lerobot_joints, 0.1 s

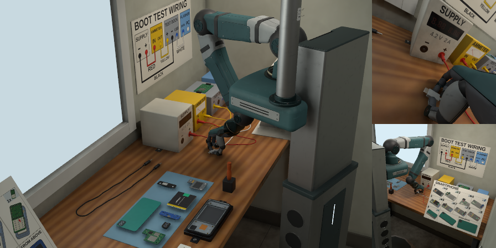R joints -1 83 133 -75 19, 355 31 815, 7 19 -98, 97 -24 2, 4, tips 17 33 106, 18 60 108, 6 44 68. Torso joints 835. Base. Camera -763 1199 1755, 66 -61 -45, -69 -72 -4
{"j1.pos": -1.2, "j2.pos": 82.7, "j3.pos": 132.5, "j4.pos": -75.0, "j5.pos": 18.6, "grip.pos": 4, "thumb_x.pos": 17.4, "thumb_y.pos": 32.8, "thumb_z.pos": 105.5, "index_x.pos": 18.1, "index_y.pos": 60.1, "index_z.pos": 107.9, "middle_x.pos": 6.3, "middle_y.pos": 43.6, "middle_z.pos": 68.4, "t1.pos": 835.0, "forward.pos": 0.0, "left.pos": 0.0, "turn_left.pos": 0.0}

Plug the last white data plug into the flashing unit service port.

{"j1.pos": -0.4, "j2.pos": 86.1, "j3.pos": 131.7, "j4.pos": -80.6, "j5.pos": 31.3, "grip.pos": 2, "thumb_x.pos": 17.7, "thumb_y.pos": 33.5, "thumb_z.pos": 105.2, "index_x.pos": 18.3, "index_y.pos": 56.9, "index_z.pos": 106.9, "middle_x.pos": 6.3, "middle_y.pos": 43.6, "middle_z.pos": 66.9, "t1.pos": 834.8, "forward.pos": 0.0, "left.pos": 0.0, "turn_left.pos": 0.0}
